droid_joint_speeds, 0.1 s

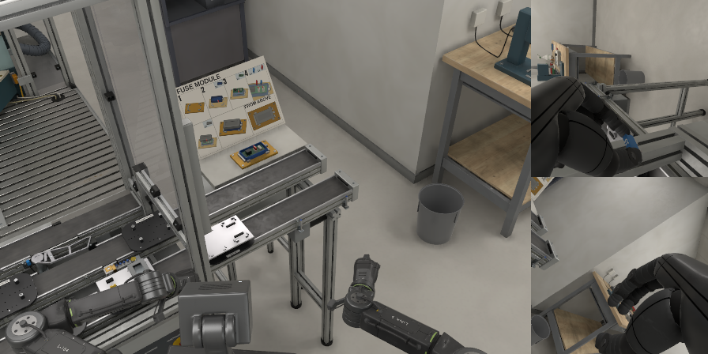R joints 60 74 -73 135 1 -71 73, 523 -297 190, 57 -28 -78, 81 3 58, 26, tips 13 20 104, 20 58 105, 5 59 105, -8 34 55, -18 33 50. L joints 71 73 -75 137 53 -55 -10, 460 201 163, 54 27 -80, -35 93 8, 6, tips 14 -26 105, 14 -53 106, 6 -38 53, -8 -36 47, -18 -35 43. Torso joints 860. Base. Camera -453 -187 1420, 74 12 -67, 10 -99 -6

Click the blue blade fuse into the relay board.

[0.00, 0.00, 0.00, 0.00, 0.00, 0.00, 0.00, 0.67, 0.000, 0.000, 0.000, 0.000, 0.000, 0.000, 0.000, 0.000, 0.000, 0.000, 0.000, 0.000, 0.000, 0.000, 0.000, 0.04, 0.00, -0.04, 0.00, 0.00, 0.01, 0.01, 1.00, 0.000, 0.000, 0.000, 0.000, 0.000, 0.000, 0.000, 0.000, 0.000, 0.000, 0.000, 0.000, 0.000, 0.000, 0.000, 0.000, 0.000, 0.000, 0.00]
